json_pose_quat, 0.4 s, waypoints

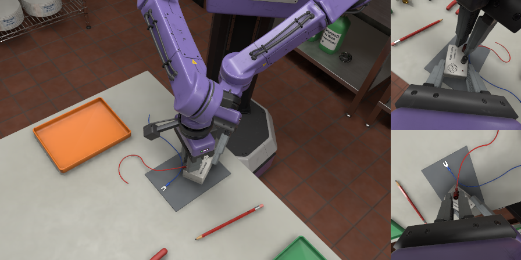R 658 -197 57, -1 0 -100, -91 -42 1, 16. L 617 -164 30, 72 -33 -61, -42 -91 0, 49. Camera 1131 -242 758, -63 6 -78, 1 100 7
{"right": {"position": [0.658, -0.197, 0.057], "rotation": [0.001, 0.842, -0.539, -0.003], "gripper": 0.016}, "left": {"position": [0.617, -0.164, 0.030], "rotation": [0.095, 0.877, -0.192, 0.429], "gripper": 0.049}}

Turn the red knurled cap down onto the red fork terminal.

{"right": {"position": [0.659, -0.197, 0.056], "rotation": [-0.002, 0.998, -0.062, -0.003]}, "left": {"position": [0.618, -0.165, 0.029], "rotation": [0.096, 0.878, -0.192, 0.429], "gripper": 0.035}}
